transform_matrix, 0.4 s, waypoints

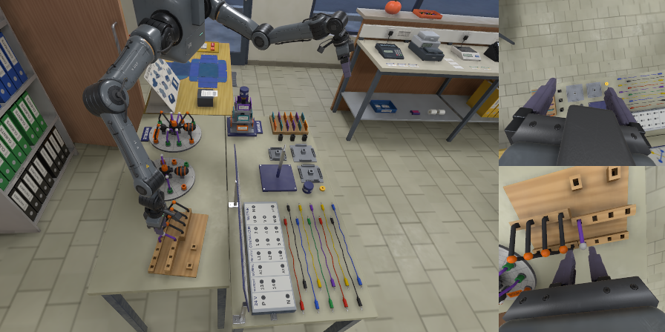R 176 -669 139, 0 1 -100, 16 -99 -1, 27. L 775 92 591, 50 6 -87, 4 -100 -5, 94. Base. Camera 581 -1140 1133, -11 68 -73, 97 24 8
right matrix: 0.987 0.162 -0.003 0.176 0.162 -0.987 0.007 -0.669 -0.002 -0.007 -1.000 0.139; gripper: 0.027
left matrix: 0.867 0.037 0.496 0.775 0.005 -0.998 0.065 0.092 0.497 -0.054 -0.866 0.591; gripper: 0.094
base: 0.000 0.000 0.000

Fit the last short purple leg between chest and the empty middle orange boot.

right matrix: 0.983 0.181 -0.005 0.180 0.181 -0.983 -0.003 -0.672 -0.005 0.002 -1.000 0.098
left matrix: 0.867 0.037 0.496 0.775 0.005 -0.998 0.065 0.092 0.498 -0.054 -0.866 0.591
